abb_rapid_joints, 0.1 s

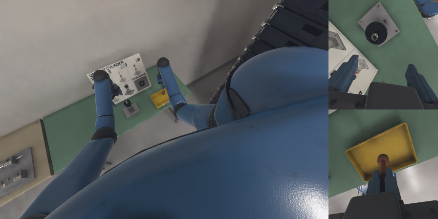R joints 11 24 82 0 -106 0, 568 -310 1021, 0 0 -100, -19 -98 0, 11. L joints -18 36 69 0 -105 -118, 611 39 1060, 0 0 -100, -69 72 0, 92. Torso joints 845. Base. Camera 84 -32 1750, 38 -22 -90, -51 -86 0
T_ROB_R: MoveAbsJ [10.9,23.9,82.2,0.1,-105.8,0.2], vmax, fine, tool0;
T_ROB_R: g_MoveTo 11.3;
T_ROB_L: MoveAbsJ [-18.3,36.1,68.8,0.0,-105.0,-117.9], vmax, fine, tool0;
T_ROB_L: g_MoveTo 92.0;
Set_torso [845.0];
Set_base [0.0,0.0,0.0];

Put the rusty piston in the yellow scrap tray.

T_ROB_R: MoveAbsJ [10.9,23.8,82.3,0.1,-105.8,0.2], vmax, fine, tool0;
T_ROB_R: g_MoveTo 0.1;
T_ROB_L: MoveAbsJ [-13.5,36.5,67.8,0.0,-104.4,-114.8], vmax, fine, tool0;
T_ROB_L: g_MoveTo 93.8;
Set_base [0.0,-0.1,0.0];
